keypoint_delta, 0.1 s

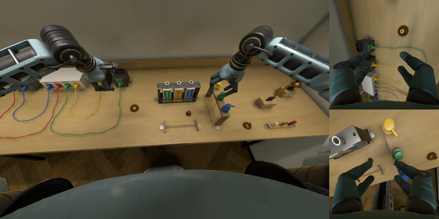R 259 391 355, -6 100 4, 94 7 -32, 48, tips 19 -32 131, 19 32 131, -19 32 131, -19 -31 131. L -255 350 373, -2 90 43, 5 43 -90, 66, tips 19 41 131, 19 -42 131, -19 -42 131, -19 41 131. Base. Camera 600, 0 85 53, 100 0 0

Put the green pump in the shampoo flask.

R533513516514505513505498475t500500500i500500500m500500500r500500500 L500500500500498504500502496t500501500m500500500r500500500 B500500500
